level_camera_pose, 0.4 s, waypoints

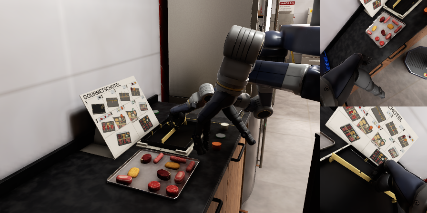R 59 496 1182, -17 98 10, -90 -19 40, 0, tips 15 40 123, 23 53 125, 6 53 125, -10 41 59, -20 38 54. L 151 286 571, 32 93 -20, 79 -37 -48, 96, tips 15 12 123, 21 -106 124, 4 -106 125, -13 -107 122, -28 -104 102. Base. Camera 549, -1 31 95, 100 3 0
R515624545483598510410481540000t500500500i500500500m500500500r500500500l500500500 L538572393532593480579463452096t500500500i500500500m500500500r500500500l500500500 B500500500

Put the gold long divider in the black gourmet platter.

R515626546483598507410481540000t502516494i499493497m500493496r501500500l501500500 L538572393532593481580463452096
